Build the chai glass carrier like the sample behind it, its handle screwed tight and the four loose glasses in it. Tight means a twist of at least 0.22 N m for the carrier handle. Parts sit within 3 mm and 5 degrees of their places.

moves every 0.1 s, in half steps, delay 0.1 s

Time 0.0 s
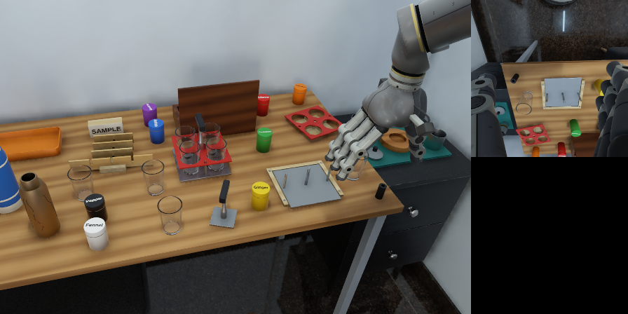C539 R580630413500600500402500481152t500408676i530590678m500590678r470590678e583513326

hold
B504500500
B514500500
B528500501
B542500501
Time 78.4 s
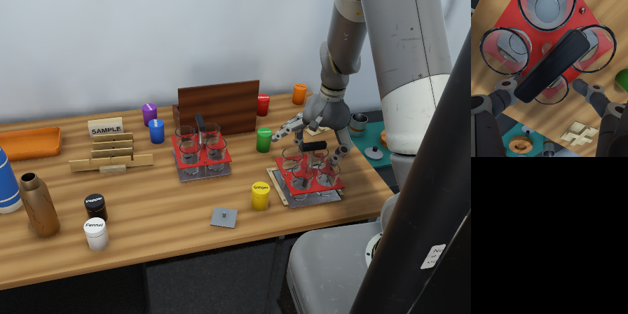C539 R563667462499600501418499558071t500452676i530620661m500546678r470621660e551525396

R504436505
R506422511i500501499
R509416518
R512416523
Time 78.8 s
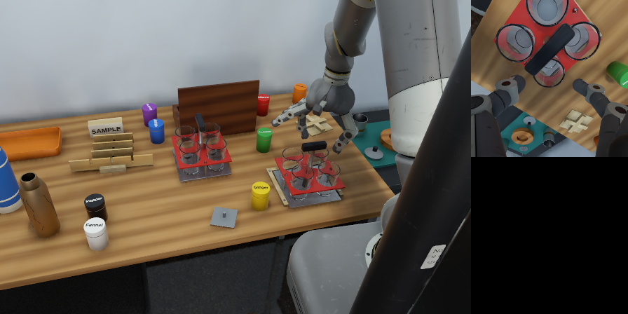C539 R564654464499600501418498558071t500452676i530624657m500546678r470624658e554520388

R513418525
R513420525
R513432520
R510446517
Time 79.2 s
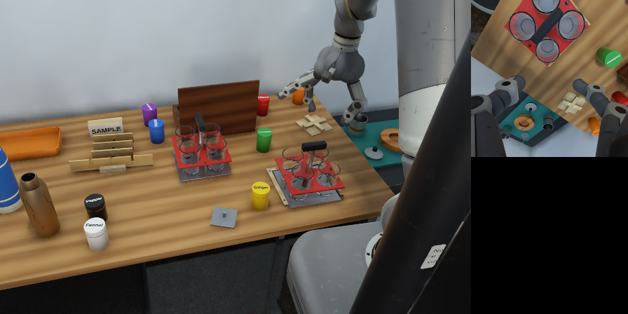C539 R566635469499600501418498558071t500452676i530624657m500546678r470624658e558517383

R506470511
hold
hold
hold
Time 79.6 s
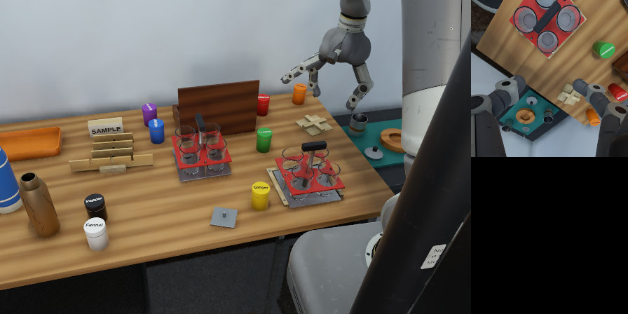C539 R568628471499600501418499558071t500452676i530624657m500546678r470624657e559516382

hold
hold
hold
hold
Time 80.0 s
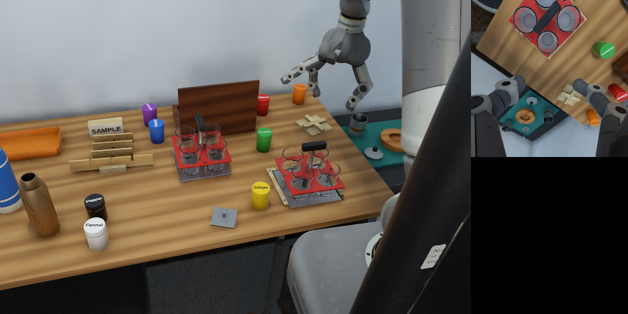C539 R568628471499600501418499558071t500452676i530624657m500546678r470624657e559516382

hold
hold
hold
hold
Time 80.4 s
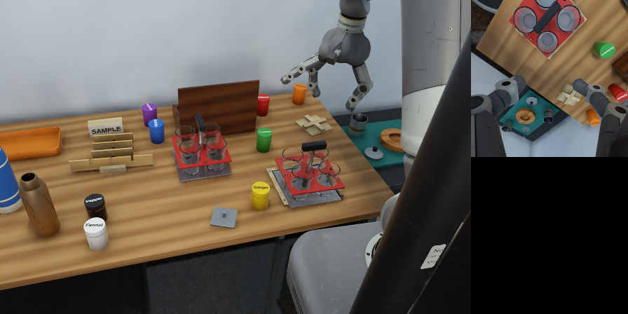C539 R568628471499600501418499558071t500452676i530624657m500546678r470624657e559516382

done
